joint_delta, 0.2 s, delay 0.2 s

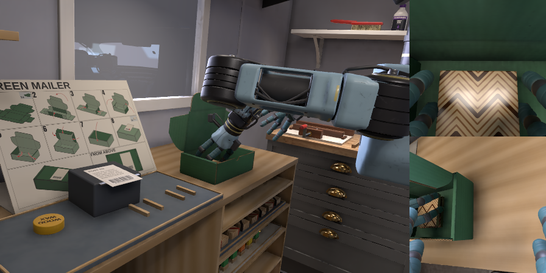R joints 83 86 -83 135 -104 48 -24, 469 -210 1019, 57 40 -71, -3 -86 -50, 112, tips 19 -66 131, 19 67 131, -19 66 131, -19 -66 131. L joints 94 19 -107 96 -121 68 -5, 553 12 923, 53 -3 -85, -5 -100 0, 84, tips 19 50 131, 19 -50 131, -19 -48 132, -19 48 131. Torso joints 691. Base. Camera 6 844 1226, 55 -80 -22, -81 -58 8

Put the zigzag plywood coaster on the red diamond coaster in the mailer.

Rt500500500i500499499m500500500r500500500 L495500496499494496502501t500500500i500500500m500509500r500491500 B500500500
